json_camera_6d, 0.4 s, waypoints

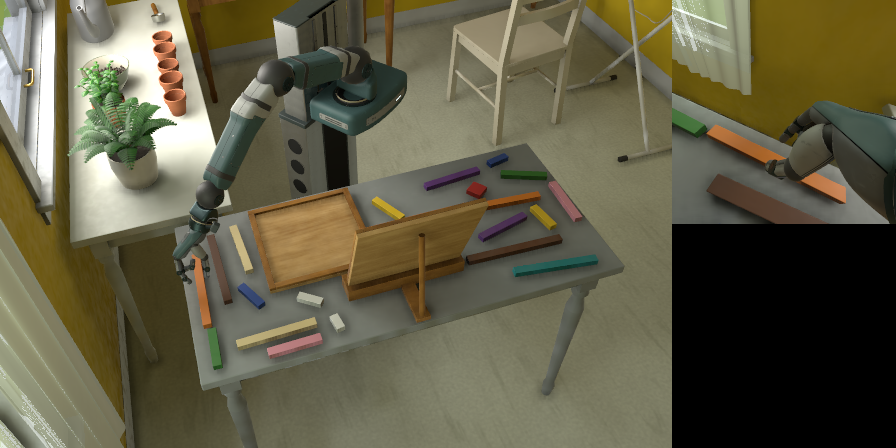R -384 146 1828, 28 88 38, -95 32 -5, 20, tips 15 22 124, 16 71 125, 6 44 74. Base. Camera 2216, -5 -69 -72
{"arm": {"position": [-0.384, 0.146, 1.828], "rotation": [0.163, 0.344, -0.925, -0.946, 0.320, -0.047], "gripper": 0.020, "thumb": [0.015, 0.022, 0.124], "index": [0.016, 0.071, 0.125], "middle": [0.006, 0.044, 0.074]}, "base": [0.000, 0.000, 0.000]}

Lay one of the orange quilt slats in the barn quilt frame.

{"arm": {"position": [-0.382, 0.177, 1.858], "rotation": [0.163, 0.346, -0.924, -0.946, 0.322, -0.046], "gripper": 0.021, "thumb": [0.015, 0.022, 0.124], "index": [0.016, 0.072, 0.125], "middle": [0.006, 0.044, 0.074]}, "base": [0.000, 0.000, 0.000]}
